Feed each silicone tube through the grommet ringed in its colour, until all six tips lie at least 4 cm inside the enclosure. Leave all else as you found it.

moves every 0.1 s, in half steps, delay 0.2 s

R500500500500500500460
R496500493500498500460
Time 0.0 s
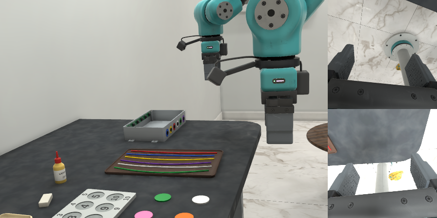C512 R533545546500600500524500597094 L541551405500600500525500597094

R489500480500494500460
R482502461500478500464
R474504447500458500500
R469506438500436500500
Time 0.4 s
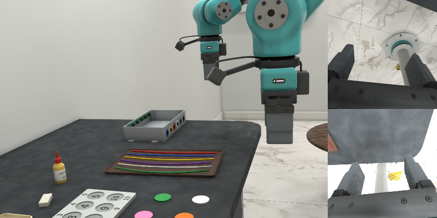C512 R532545543500600500520500598069 L541551405500600500525500597094

R467506436500420500500
R466510433500412500500
R468514434500412500500
R466516433500410500500
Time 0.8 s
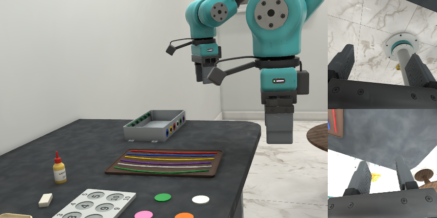C512 R525546530500600500469500595046 L541551405500600500525500597094

R466518435500410500500
R468522434498408501500
R469526436498410501500
R467530436500410500500
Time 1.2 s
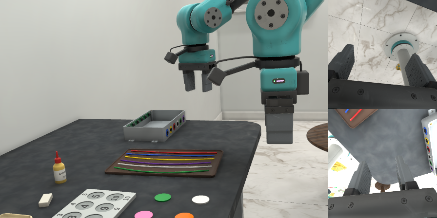C512 R518550515500600500416500555046 L541551405500600500525500597094

R470532440500410500500
R470536442500410500500
R471538444501412502500
R471544444498410501500
